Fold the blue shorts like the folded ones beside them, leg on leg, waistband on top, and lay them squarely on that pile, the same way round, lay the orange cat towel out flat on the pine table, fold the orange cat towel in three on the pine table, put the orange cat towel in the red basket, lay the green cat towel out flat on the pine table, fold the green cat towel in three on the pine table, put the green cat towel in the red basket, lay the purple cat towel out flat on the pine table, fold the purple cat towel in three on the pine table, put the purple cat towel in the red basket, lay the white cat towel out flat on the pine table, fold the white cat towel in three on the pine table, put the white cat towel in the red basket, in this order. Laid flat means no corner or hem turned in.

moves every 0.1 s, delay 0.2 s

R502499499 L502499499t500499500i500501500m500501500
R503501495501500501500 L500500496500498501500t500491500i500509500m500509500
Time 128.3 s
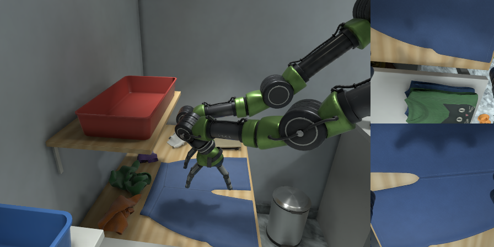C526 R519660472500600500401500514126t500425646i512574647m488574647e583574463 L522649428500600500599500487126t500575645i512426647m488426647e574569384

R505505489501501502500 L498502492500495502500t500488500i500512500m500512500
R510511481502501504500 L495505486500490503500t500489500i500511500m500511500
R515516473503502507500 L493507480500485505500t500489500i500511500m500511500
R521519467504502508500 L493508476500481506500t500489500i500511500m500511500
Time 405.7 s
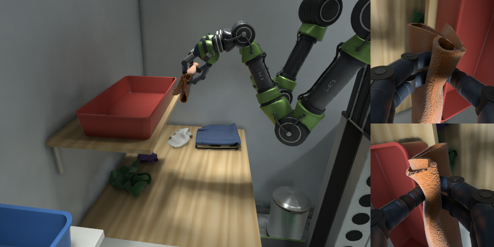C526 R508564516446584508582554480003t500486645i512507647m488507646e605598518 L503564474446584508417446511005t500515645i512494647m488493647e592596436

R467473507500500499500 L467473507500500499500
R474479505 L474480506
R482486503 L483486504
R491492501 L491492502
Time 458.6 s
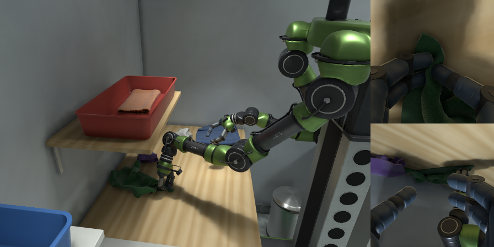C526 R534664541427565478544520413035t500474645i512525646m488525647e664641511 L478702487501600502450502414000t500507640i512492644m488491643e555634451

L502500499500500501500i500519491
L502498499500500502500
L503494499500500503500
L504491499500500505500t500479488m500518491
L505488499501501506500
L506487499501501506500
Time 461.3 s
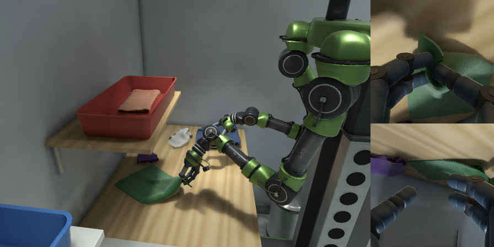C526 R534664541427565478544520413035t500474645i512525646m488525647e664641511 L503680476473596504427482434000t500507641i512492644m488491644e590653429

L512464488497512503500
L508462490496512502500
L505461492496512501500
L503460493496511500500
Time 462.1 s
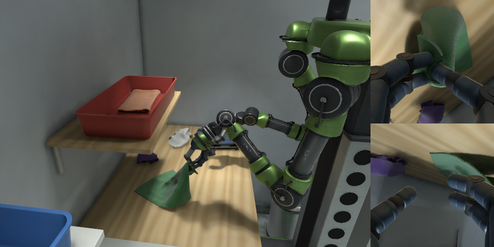C526 R534664541427565478544520413035t500474645i512525646m488525647e664641511 L509655470470595505413475458000t500507641i512492644m488492644e594654425

L501480498499505500500
hold
L500494499
hold
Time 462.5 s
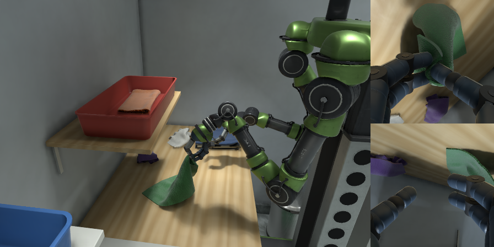C526 R534664541427565478544520413035t500474645i512525646m488525647e664641511 L509646469471596505410474465000t500507641i512492644m488492643e590653428

hold
L501500500
hold
hold
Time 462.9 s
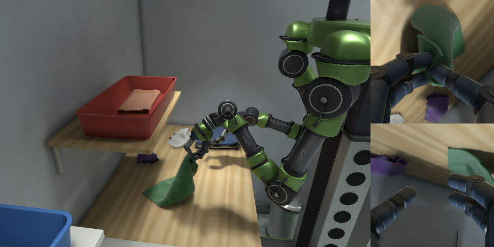C526 R534664541427565478544520413035t500474645i512525646m488525647e664641511 L509646469471596505410474465000t500507641i512492644m488492643e589653429

hold
hold
hold
hold
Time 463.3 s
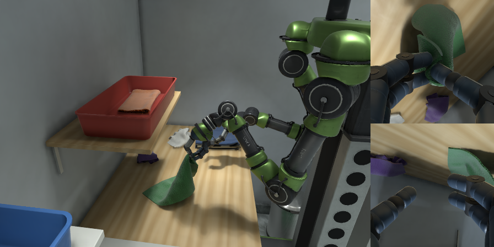C526 R534664541427565478544520413035t500474645i512525646m488525647e664641511 L509646469471596505410474465000t500507641i512492644m488492643e590653429

hold
hold
R501496500e500496500 L501496500e500496500
R501491500e500491500 L501491500e500491500
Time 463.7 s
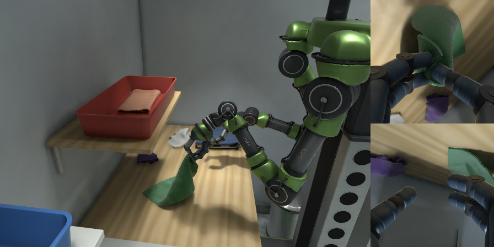C526 R534664541427565478544520413035t500474645i512525646m488525647e664641511 L509646469471596505410474465000t500507641i512492644m488492643e590653429

R501484500e500484500 L501485500e500484500
R501479499e500479501 L501479499e500479500
R501474499e500476501 L501474499e499475501
R501469499e500475501 L501469499e497473503
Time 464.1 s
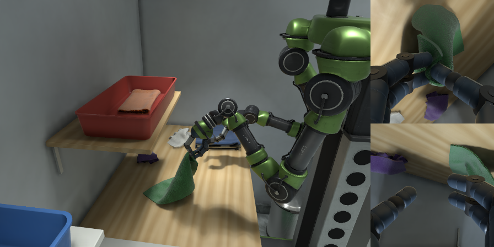C526 R534660541427565478544520413035t500474645i512525646m488525647e664639510 L509642469471596505410474465000t500507641i512492644m488492643e589651429

R501468500e499474500 L501469499e497473503
R500470500e500474500 L501471499e498473502
R500471500e500474500 L501471500e498473502
R501474499e500474500 L501473500e499473501
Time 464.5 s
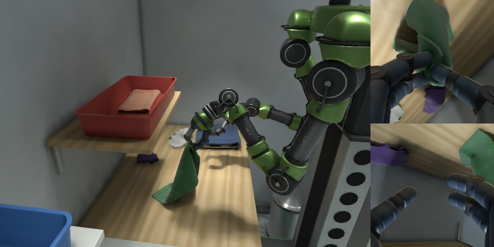C526 R534650541427565478544520413035t500474645i512525646m488525647e664631511 L509632469471596505410474465000t500507641i512492644m488492643e589642430

R501474499e501474500 L501473500e499474501
R501475499e501474500 L501475499e500474500
R501473500e500474500 L501473499e499474500
R501474500e500474500 L501474499e500474500
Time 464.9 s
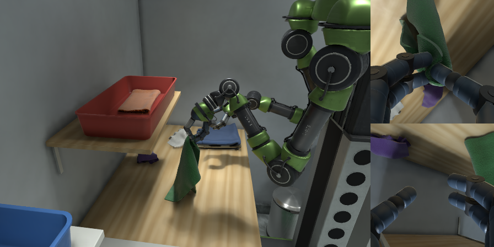C526 R534641541427565478544520413035t500474645i512525646m488525647e664622511 L509623469471596505410474465000t500507641i512492644m488492643e589633430

R501475500e500474500 L501474499e500474500
R501474499e500474500 L501474500e500474500
R501474499e501474500 L501474500e500474500
R501473499e500474500 L501473500e499474501
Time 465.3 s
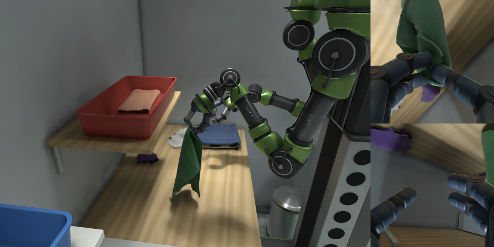C526 R534631541427565478544520413035t500474645i512525646m488525647e664611511 L509613469471596505410474465000t500507641i512492644m488492643e589622430

R501473500e500474500 L501473499e499474501
R501473500e500474500 L501473499e499474501
R501473500e500474500 L501474499e500474500
R501475499e500474501 L501475499e500474500
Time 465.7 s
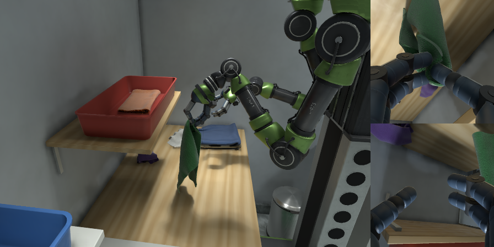C526 R534622541427565478544520413035t500474645i512525646m488525647e664602511 L509604469471596505410474465000t500507641i512492644m488492643e589613430

R501475499e500474501 L501474499e500474500
R501475499e500474501 L501475499e500474500
R501474499e500474500 L501474500e499474501
R501474500e500474500 L501475500e500474500
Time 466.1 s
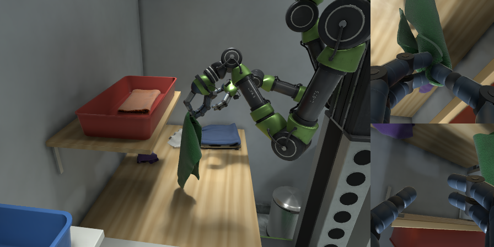C526 R534615541427565478544520413035t500474645i512525646m488525647e664595511 L509597469471596505410474465000t500507641i512492644m488492643e589607430

R501476500e500474500 L501476500e501474499
R501480500e501473500 L501480499e503475497
R501486499e501480500 L501485499e503481497
R501491499e501488500 Le502489498
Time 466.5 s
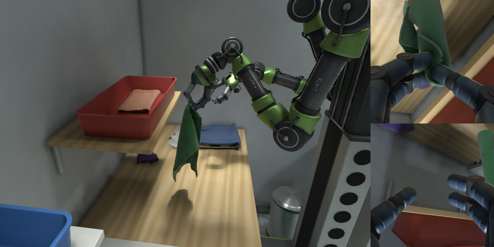C526 R534606541427565478544520413035t500474645i512525646m488525647e664586511 L509589470471596505410474465000t500507641i512492644m488492643e589598430

R501496499
hold
hold
hold
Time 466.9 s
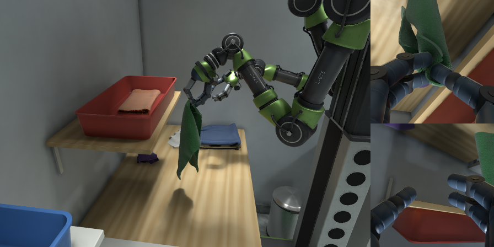C526 R534604541427565478544520413035t500474645i512525646m488525647e664581511 L509586469471596505410474465000t500507641i512492644m488492643e590593429

hold
hold
hold
hold
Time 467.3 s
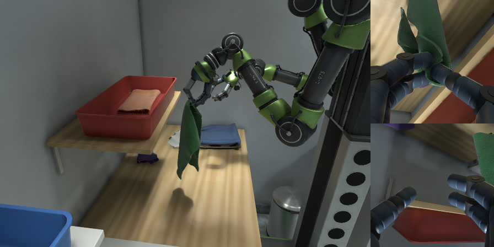C526 R534604541427565478544520413035t500474645i512525646m488525647e664581511 L509586469471596505410474465000t500507641i512492644m488492643e590593429

hold
hold
hold
hold
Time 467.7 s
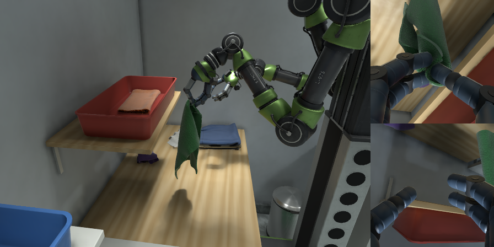C526 R534604541427565478544520413035t500474645i512525646m488525647e664581511 L509586469471596505410474465000t500507641i512492644m488492643e590593429

hold
hold
hold
hold
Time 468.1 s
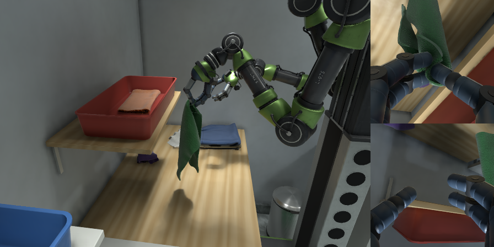C526 R534604541427565478544520413035t500474645i512525646m488525647e664581511 L509586469471596505410474465000t500507641i512492644m488492643e590593429

hold
hold
hold
hold
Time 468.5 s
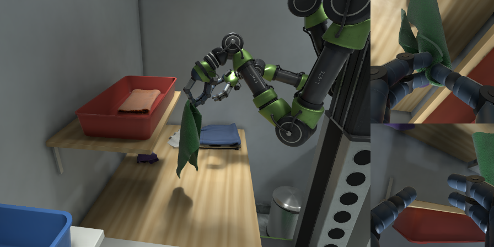C526 R534604541427565478544520413035t500474645i512525646m488525647e664581511 L509586469471596505410474465000t500507641i512492644m488492643e590593429

hold
hold
hold
hold
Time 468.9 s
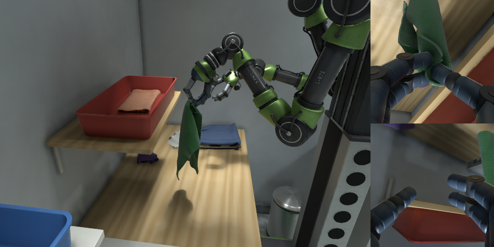C526 R534604541427565478544520413035t500474645i512525646m488525647e664581511 L509586469471596505410474465000t500507641i512492644m488492643e590593429

hold
hold
hold
hold
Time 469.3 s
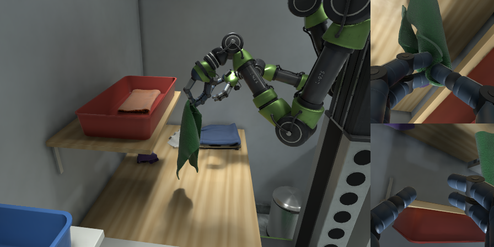C526 R534604541427565478544520413035t500474645i512525646m488525647e664581511 L509586469471596505410474465000t500507641i512492644m488492643e590593429

hold
hold
hold
hold
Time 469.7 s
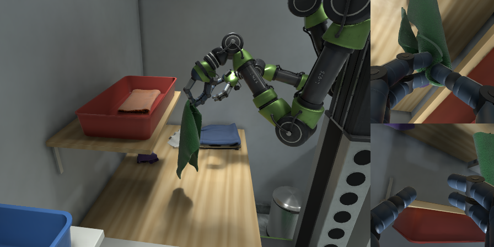C526 R534604541427565478544520413035t500474645i512525646m488525647e664581511 L509586469471596505410474465000t500507641i512492644m488492643e590593429

hold
hold
hold
hold
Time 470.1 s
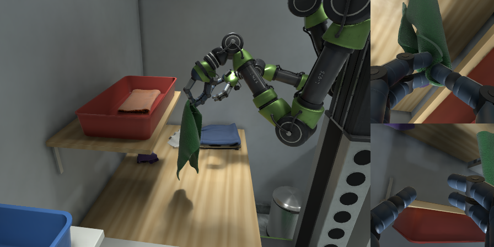C526 R534604541427565478544520413035t500474645i512525646m488525647e664581511 L509586469471596505410474465000t500507641i512492644m488492643e590593429

hold
hold
hold
hold
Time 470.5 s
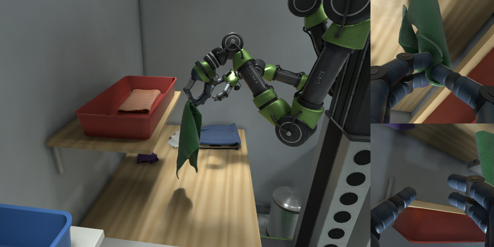C526 R534604541427565478544520413035t500474645i512525646m488525647e664581511 L509586469471596505410474465000t500507641i512492644m488492643e590593429

hold
hold
hold
hold
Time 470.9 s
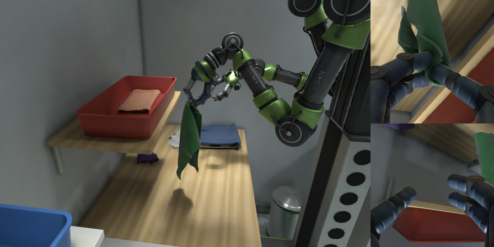C526 R534604541427565478544520413035t500474645i512525646m488525647e664581511 L509586469471596505410474465000t500507641i512492644m488492643e590593429

hold
hold
hold
hold
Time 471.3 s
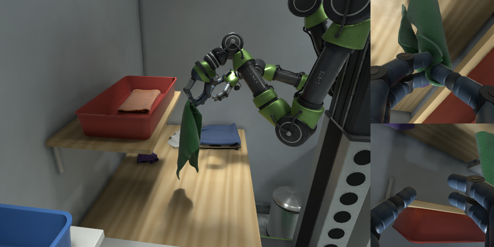C526 R534604541427565478544520413035t500474645i512525646m488525647e664581511 L509586469471596505410474465000t500507641i512492644m488492643e590593429

hold
hold
hold
hold
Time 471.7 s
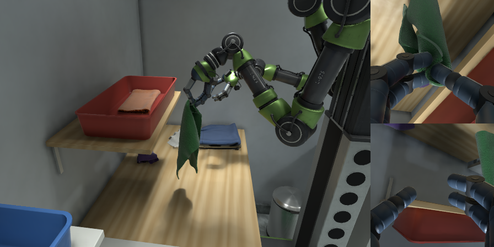C526 R534604541427565478544520413035t500474645i512525646m488525647e664581511 L509586469471596505410474465000t500507641i512492644m488492643e590593429

hold
hold
hold
hold
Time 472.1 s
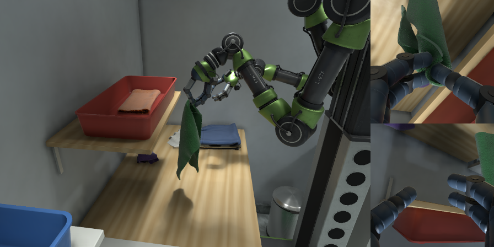C526 R534604541427565478544520413035t500474645i512525646m488525647e664581511 L509586469471596505410474465000t500507641i512492644m488492643e590593429

hold
hold
hold
hold
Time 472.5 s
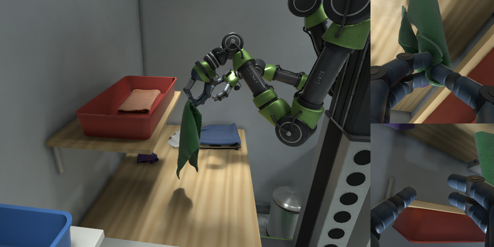C526 R534604541427565478544520413035t500474645i512525646m488525647e664581511 L509586469471596505410474465000t500507641i512492644m488492643e590593429

hold
hold
hold
hold
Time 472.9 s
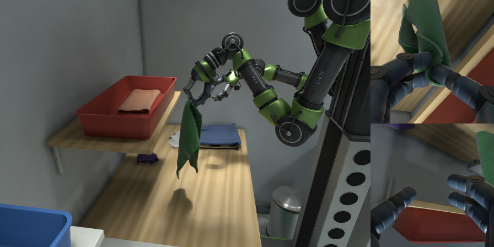C526 R534604541427565478544520413035t500474645i512525646m488525647e664581511 L509586469471596505410474465000t500507641i512492644m488492643e590593429

hold
hold
hold
hold
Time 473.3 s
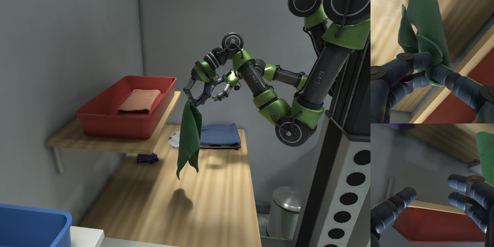C526 R534604541427565478544520413035t500474645i512525646m488525647e664581511 L509586469471596505410474465000t500507641i512492644m488492643e590593429

hold
hold
hold
hold
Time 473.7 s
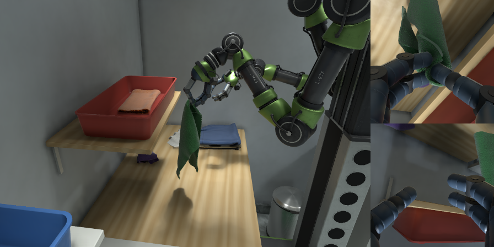C526 R534604541427565478544520413035t500474645i512525646m488525647e664581511 L509586469471596505410474465000t500507641i512492644m488492643e590593429

hold
hold
hold
hold
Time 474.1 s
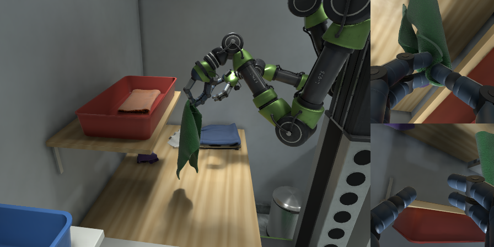C526 R534604541427565478544520413035t500474645i512525646m488525647e664581511 L509586469471596505410474465000t500507641i512492644m488492643e590593429

hold
hold
hold
hold
hold
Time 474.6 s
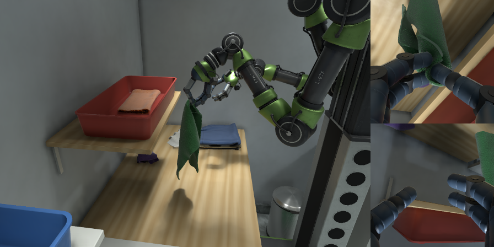C526 R534604541427565478544520413035t500474645i512525646m488525647e664581511 L509586469471596505410474465000t500507641i512492644m488492643e590593429

hold
hold
hold
hold
hold
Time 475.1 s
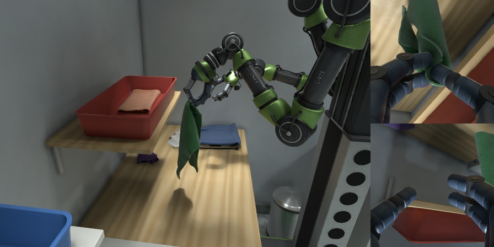C526 R534604541427565478544520413035t500474645i512525646m488525647e664581511 L509586469471596505410474465000t500507641i512492644m488492643e590593429

hold
hold
hold
hold
hold
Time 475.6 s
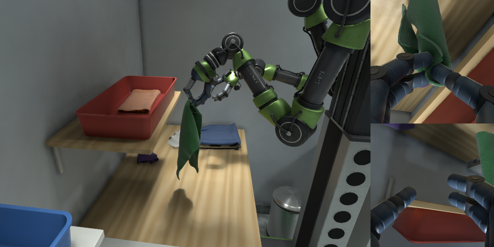C526 R534604541427565478544520413035t500474645i512525646m488525647e664581511 L509586469471596505410474465000t500507641i512492644m488492643e590593429

hold
hold
hold
hold
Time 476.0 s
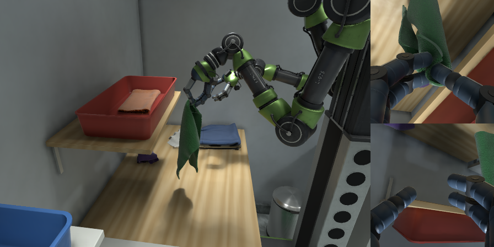C526 R534604541427565478544520413035t500474645i512525646m488525647e664581511 L509586469471596505410474465000t500507641i512492644m488492643e590593429

hold
hold
hold
hold
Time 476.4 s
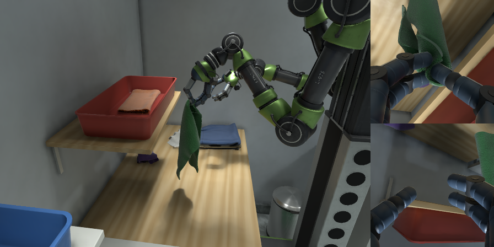C526 R534604541427565478544520413035t500474645i512525646m488525647e664581511 L509586469471596505410474465000t500507641i512492644m488492643e590593429

hold
hold
hold
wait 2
R500504496498500499500
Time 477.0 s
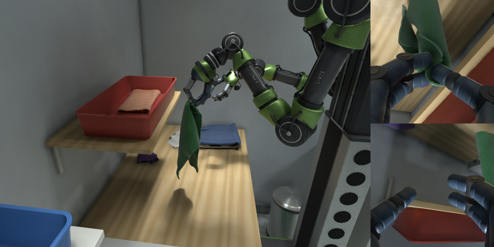C526 R534604541427565478544520413035t500474645i512525646m488525647e664581511 L509586469471596505410474465000t500507641i512492644m488492643e590593429

R500510491497501498500
R499518484495501496500
R499524480493501495500
R499527477492501494500
R500529477492501494500
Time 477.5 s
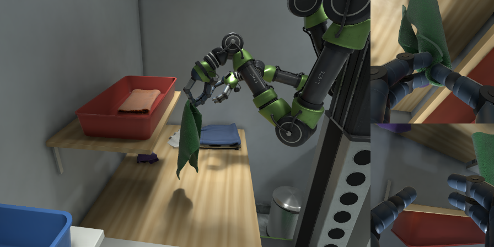C526 R534608537429566476544515412035t500474645i512525646m488525647e665582515 L509586469471596505410474465000t500507641i512492644m488492643e590593429

R500529476492501493500
R500530476493502493500
R501530476493503494500
R502530477494504494500
